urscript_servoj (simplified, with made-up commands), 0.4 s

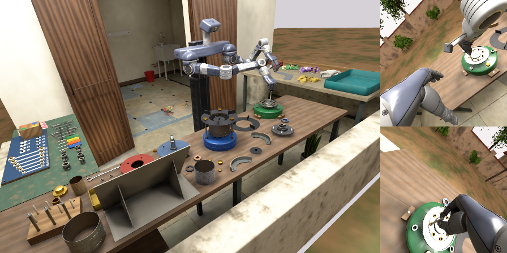R joints -31 86 -81 41 46 -81 74, 537 235 172, -1 0 -100, 100 1 -1, 0, tips 16 38 124, 16 55 125, 7 44 66, -10 41 59, -22 41 54. L joints 90 71 -46 111 81 -101 4, 374 409 294, 0 0 -100, -100 9 0, 96, tips 15 12 123, 21 -106 124, 4 -106 125, -13 -107 122, -28 -104 102. Torso joints 571. Base. Camera 1569 -1158 782, -76 45 -47, 55 83 -9
right: servoj([-0.5375, 1.4937, -1.4207, 0.7223, 0.7984, -1.4079, 1.2852])
right: rq_move(255)
right: set_thumb([0.016, 0.038, 0.124])
right: set_index([0.016, 0.055, 0.125])
right: set_middle([0.007, 0.044, 0.066])
right: set_ring([-0.010, 0.041, 0.059])
right: set_little([-0.022, 0.041, 0.054])
left: servoj([1.5714, 1.2395, -0.7943, 1.9363, 1.4168, -1.7551, 0.0655])
left: rq_move(0)
left: set_thumb([0.015, 0.012, 0.123])
left: set_index([0.021, -0.106, 0.124])
left: set_middle([0.004, -0.106, 0.125])
left: set_ring([-0.013, -0.107, 0.122])
left: set_little([-0.028, -0.104, 0.102])
set_torso([0.571])
set_base([0.000, 0.000, 0.0000])

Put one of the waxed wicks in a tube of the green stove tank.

right: servoj([-0.5372, 1.4615, -1.4260, 0.7181, 0.7791, -1.3818, 1.2980])
right: set_thumb([0.015, 0.043, 0.123])
right: set_index([0.017, 0.049, 0.123])
right: set_ring([-0.010, 0.041, 0.060])
right: set_little([-0.021, 0.041, 0.054])
set_base([0.000, 0.000, 0.0001])
